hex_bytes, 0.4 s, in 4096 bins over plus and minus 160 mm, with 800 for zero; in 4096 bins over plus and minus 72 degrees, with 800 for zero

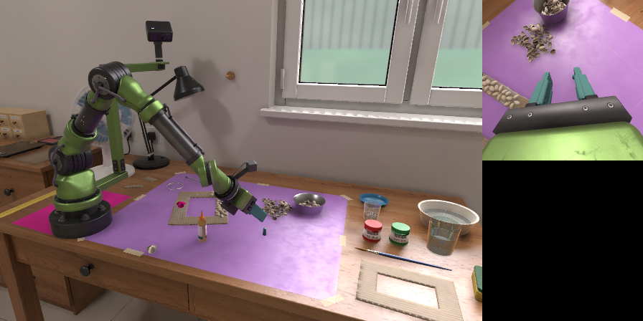R 44 434 815, 56 71 42, 60 0 -80, 43. Camera 502, 0 32 95, 100 0 0

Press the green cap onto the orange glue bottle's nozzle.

7C48F38BB7E380082A89E
